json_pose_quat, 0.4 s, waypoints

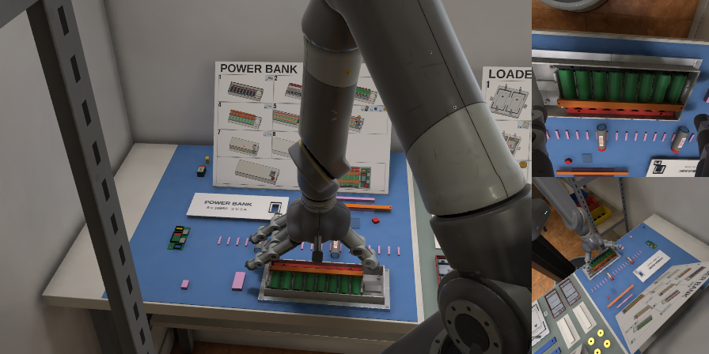R 506 -123 58, 17 -13 -98, 71 71 3, 152, tips 0 -105 169, 30 123 158, 0 106 170, -30 125 157. Base. Camera -150 449 860, 67 -47 -57, -60 -79 -5
{"arm": {"position": [0.506, -0.123, 0.058], "rotation": [0.104, 0.383, 0.918, -0.026], "gripper": 0.152, "thumb": [0.000, -0.105, 0.169], "index": [0.030, 0.123, 0.158], "middle": [0.000, 0.106, 0.170], "ring": [-0.030, 0.125, 0.157]}, "base": [0.000, 0.000, 0.000]}

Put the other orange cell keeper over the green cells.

{"arm": {"position": [0.509, -0.128, 0.058], "rotation": [0.103, 0.366, 0.925, -0.023], "gripper": 0.137, "thumb": [0.000, -0.080, 0.176], "index": [0.030, 0.125, 0.157], "middle": [0.000, 0.079, 0.178]}}
